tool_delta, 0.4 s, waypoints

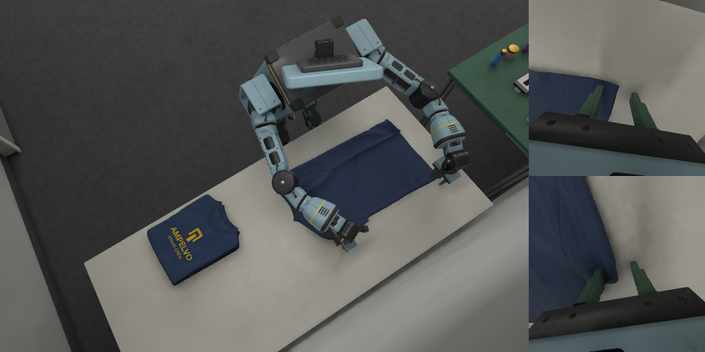R 249 1603 300, 1 100 1, 51 0 -86, 48. L 709 1603 589, -1 100 0, 51 0 -86, 48. Base. Camera 1623, -5 93 36, 100 5 0

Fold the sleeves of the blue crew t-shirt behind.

R500500507 L500500507 B500500500
